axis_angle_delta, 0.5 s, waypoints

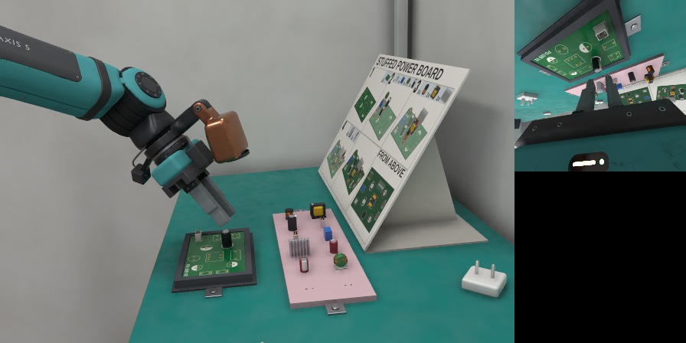R 652 174 69, 45 -36 -82, 62 78 0, 20. Camera 430 -477 344, 38 88 -29, 90 -42 -8

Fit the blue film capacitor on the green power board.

position: 14.3 -5.7 -0.7; rotation: -0.02 -0.03 1.00 15.1; gripper: 3.0
